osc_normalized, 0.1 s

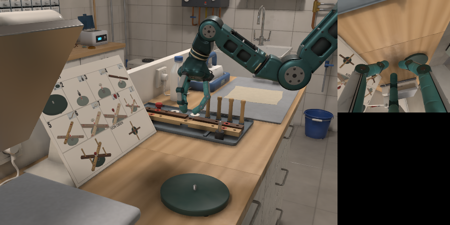R 435 330 145, -22 39 -89, -90 28 34, 28, tips 0 -22 153, 19 11 153, -19 11 153. Base. Camera -286 1013 481, 72 -61 -33, -64 -77 1

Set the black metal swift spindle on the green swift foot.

[-0.021, -0.134, 0.000, -0.094, -0.098, 0.141, 0.62, 0.000, 0.000, 0.000, 0.000, 0.000, 0.000, 0.000, 0.000, 0.000, 0.000, 0.000, 0.000]
